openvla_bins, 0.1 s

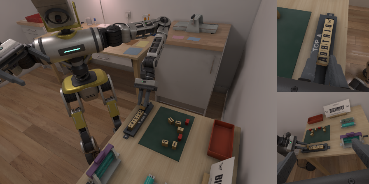R -344 -75 519, 89 44 8, -30 73 -61, 110. L 19 58 782, -19 98 -3, -85 -15 50, 23. Base. Camera 605, -8 -77 -64

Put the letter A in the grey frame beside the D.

128 128 128 128 128 128 255 128 129 129 128 128 128 0 128 128 128
